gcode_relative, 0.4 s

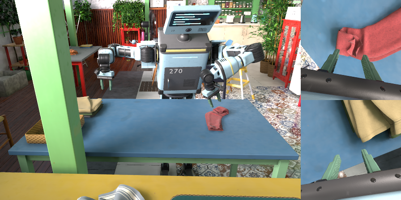R 160 -545 129, 1 -1 -100, -30 -95 0, 52. L 363 173 81, -18 38 -91, 38 -82 -42, 55. Base. Camera 1696 -282 663, -92 3 -38, 3 100 -2

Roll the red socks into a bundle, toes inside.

T2 G91 G1 X-6.9 Y14.2 Z3.7 A-8.7 B-4.1 C0.2 S55.2
